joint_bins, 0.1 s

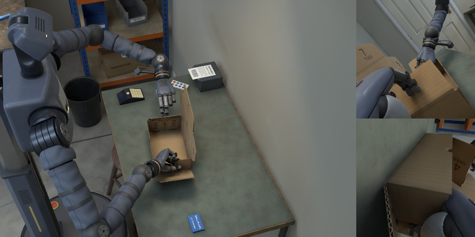R joints 17 49 -55 112 5 -22 -26, 502 -138 38, 82 -6 -56, 8 100 1, 0, tips 14 39 124, 23 52 124, 7 51 125, -10 43 56, -22 42 51. L joints 56 45 -75 79 141 -58 -94, 502 107 105, -4 -51 -86, 8 86 -51, 51, tips 15 -13 124, 23 -79 125, 6 -80 125, -10 -40 66, -21 -39 59. Torso joints 739. Base. Camera 221 -1229 1543, 17 66 -74, 97 -25 0

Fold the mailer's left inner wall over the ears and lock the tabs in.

128 128 128 128 128 128 128 0 128 128 128 128 128 128 128 128 128 128 128 128 128 128 128 131 125 122 130 119 135 136 139 128 128 128 128 128 128 128 128 128 128 128 128 128 128 128 128 128 128 128
